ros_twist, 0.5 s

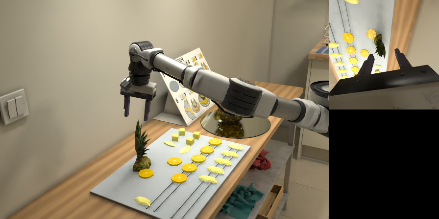R 815 236 225, 14 5 -99, 94 30 15, 59. Base. Camera 128 1129 718, 50 -78 -39, -85 -52 -4

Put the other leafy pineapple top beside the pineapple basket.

twist: {linear: {x: 0.000, y: -0.009, z: -0.130}, angular: {x: 0.00, y: 0.00, z: 0.00}}
gripper: {position: 0.059}
cmd_vel: {linear: {x: 0.000, y: 0.000}, angular: {z: 0.000}}
